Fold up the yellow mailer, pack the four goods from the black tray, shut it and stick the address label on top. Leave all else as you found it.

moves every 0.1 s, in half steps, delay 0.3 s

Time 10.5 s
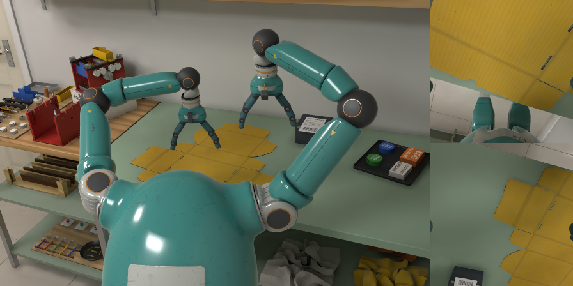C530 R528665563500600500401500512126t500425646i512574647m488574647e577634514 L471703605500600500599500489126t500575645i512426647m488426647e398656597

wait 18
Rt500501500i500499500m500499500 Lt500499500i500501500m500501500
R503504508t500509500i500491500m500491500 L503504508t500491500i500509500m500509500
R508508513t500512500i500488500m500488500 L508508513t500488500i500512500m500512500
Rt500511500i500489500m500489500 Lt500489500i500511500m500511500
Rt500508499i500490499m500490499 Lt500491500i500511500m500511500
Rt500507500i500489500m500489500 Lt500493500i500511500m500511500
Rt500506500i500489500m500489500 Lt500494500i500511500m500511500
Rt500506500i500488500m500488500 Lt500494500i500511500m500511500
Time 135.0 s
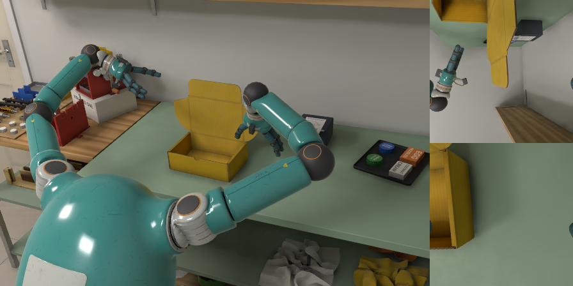C530 R524700595505591541587517453126t500425645i512574647m488573646e553663506 L431670663587546482524491597126t500575645i512426646m488427646e343674616

R488500486498506500500 B504485513
R486500486500506500500 B504485513
R488500486 B504485514
R488500486500504500500 B505485514
R486500486500506500500 B505484514
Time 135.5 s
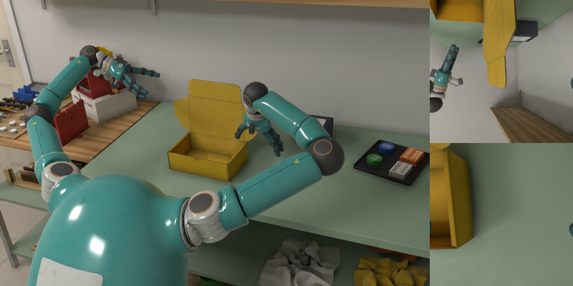C530 R523700595505591540587516453126t500425645i512574647m488573646e560663510 L430670662588546486520491598126t500575645i512426646m488427646e345674611

R486500488500506500500 B505484514
R488500486500506500500 B505483515
R485500484500506500500 B505483515
R485500484500506500500e497490496 B504483515
R486500486500506500500 B504483515
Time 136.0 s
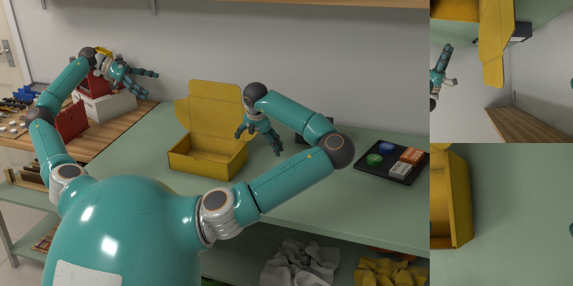C530 R523700595504591541587517453126t500425645i512574647m488573646e568662516 L430670661588546491515491599126t500575645i512426646m488427646e348674605

R485500484500506500500 B505483515
R486502486498506500500 B505484515
R486500486498506500500 B505484515
R485500484500506500500 B505483515
R487500484 B505483515
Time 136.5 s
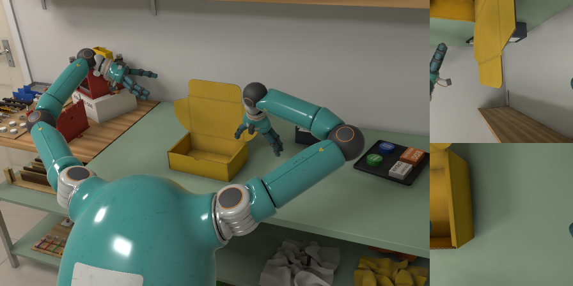C530 R523700595505591541587517453126t500425645i512574647m488573646e575660523 L430670660589546496509491599126t500575645i512426646m488427646e351674600

R488500486500504500500 B504484514
R486500488500506500500 B504484514
R484500486500506500500 B505485514
R488500486500506500500 B505485514
R490500487500506500500 B504485513
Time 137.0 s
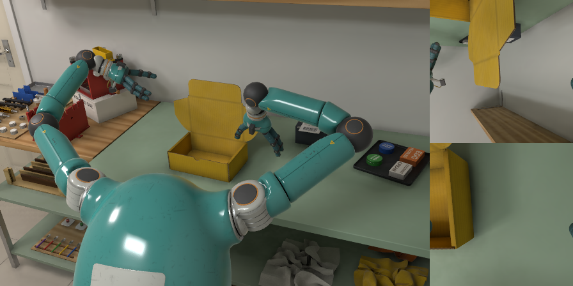C530 R523700595504591541587517454126t500425645i512574647m488573646e582659531 L431670659589546501503491600126t500575645i512426646m488427646e354674594

R488500488500504500500 B504486513
R488500486500504500500 B504486512
R488500488498504500500 B504487512
R490500489498504500500 B503487511
R490500489500504500500 B503488511
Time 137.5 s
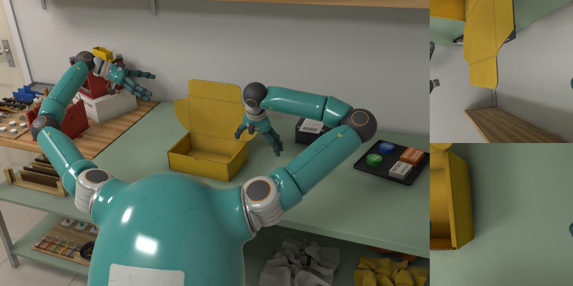C530 R523700595504591541587517454126t500425645i512574647m488573646e587658539 L430670658588546506498491600126t500575645i512426646m488427646e358674590

R490500489500504500500 B503488510
R491500491500504500500 B503489510
R491500491500504500500 B503490509
R491500491 B503491508
R493500491500502500500 B503492507
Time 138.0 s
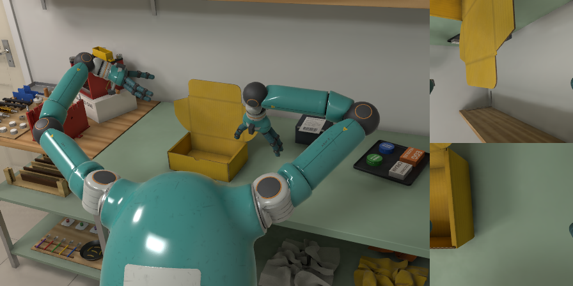C530 R523700595504591540587516454126t500425645i512574647m488573646e590656546 L430670657588546509494491599126t500575645i512426646m488427646e360674586

R495500493500504500500 B502492507
R493500495 B502493507
R495500495500502500500e496492499 B502494506
R495500495 B501495505
R495500497500502500500 B501495504
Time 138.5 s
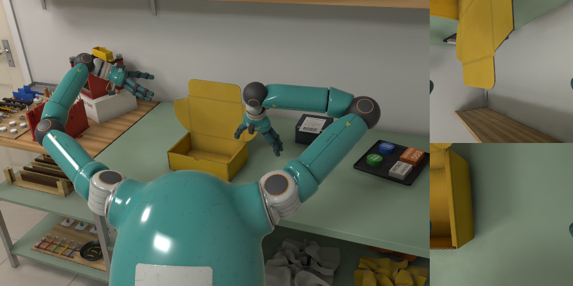C530 R523700596504591541587517454126t500425645i512574647m488573646e591655552 L431670657588546512491491599126t500575645i512426646m488427646e362674584

R497500496 B501496503
R498500498 B501497502
R498500498
hold
hold
